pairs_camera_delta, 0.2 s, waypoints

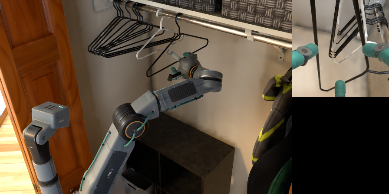R 126 -157 1363, -39 -41 82, 22 -91 -35, 72, tips 0 -44 146, 38 22 146, -38 22 146. Camera 2158, -5 -84 -54

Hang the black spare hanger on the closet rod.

position x=-2 y=+47 z=+7 rotation rx=-7.2 ry=+3.7 rz=-5.9 grip=-1 thumb thumb_x=+0 thumb_y=+0 thumb_z=+0 index index_x=+0 index_y=+0 index_z=+0 middle middle_x=+0 middle_y=+0 middle_z=+0
